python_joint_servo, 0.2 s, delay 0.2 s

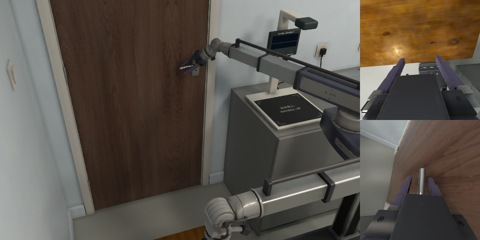R joints 67 185 164 34 -53 -89, 500 -951 1006, 64 -38 -66, -1 -87 49, 42. L joints 0 162 180 0 -90 0, 793 169 926, 0 0 -100, 0 -100 0, 80. Torso joints 675. Camera 1069 685 1846, -26 -78 -56, -95 32 0
right.servo_j([1.165, 0.185, 0.164, 0.586, -0.920, -1.555])
right.gripper.move(0.042)
left.servo_j([0.000, 0.162, 0.180, -0.001, -1.571, 0.000])
left.gripper.move(0.080)
torso.move(0.675)

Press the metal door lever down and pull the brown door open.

right.gripper.move(0.000)
